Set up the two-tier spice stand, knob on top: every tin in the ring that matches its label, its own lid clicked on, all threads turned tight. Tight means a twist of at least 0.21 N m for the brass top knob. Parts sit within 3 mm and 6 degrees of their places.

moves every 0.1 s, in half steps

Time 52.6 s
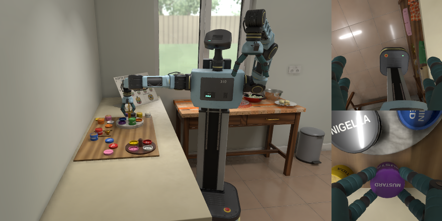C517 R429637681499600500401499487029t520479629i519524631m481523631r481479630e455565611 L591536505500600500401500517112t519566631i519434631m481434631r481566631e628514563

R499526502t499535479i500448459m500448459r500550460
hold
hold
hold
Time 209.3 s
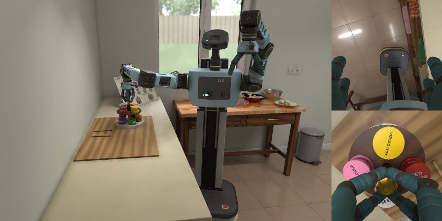C517 R436604647500600500448500415000t520495628i519506629m481507629r481492629e475555582 L589536513500600500401500516112t519566631i519434631m481434631r481566631e627514571

Rt499485502i500512501m500511500r500490500
Rt499480503i500519502m500518502r500482502
Rt499479503i500521503m500520502r500481502
Rt499488501i500517501m500516501r500485501
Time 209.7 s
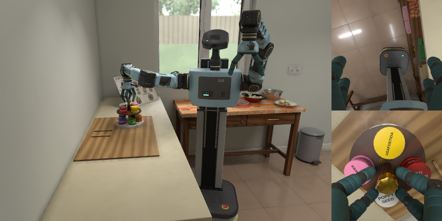C517 R436603647500600500447500415032t519475631i519523631m481524631r481477631e475555582 L590536513500600500401500516112t519566631i519434631m481434631r481566631e627514571

Rt499497500i500506500m500506500r500494500
Ri500501500m500501500r500499500
R502496501t500502500i500498500m500498500r500502500
R501488502m500498500
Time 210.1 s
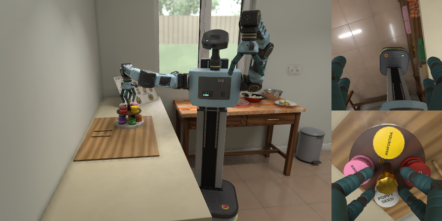C517 R436603647500600500447500415036t518474631i519527631m481527631r481474631e475555582 L589536513500600500401500516112t519566631i519434631m481434631r481566631e627514571

R501472502
R503454503
R508436500
R515426498e512464501
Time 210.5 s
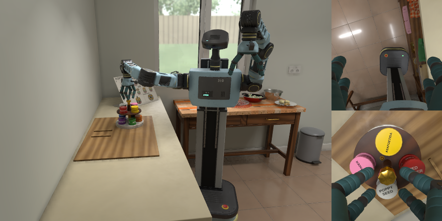C517 R437596647500600500447500415035t519474631i519526631m481526631r481475631e475553583 L589536513500600500401500516112t519566631i519434631m481434631r481566631e627514571

R526422497e521450500
R534422497e532436499
R538432497e537440496
R540448497
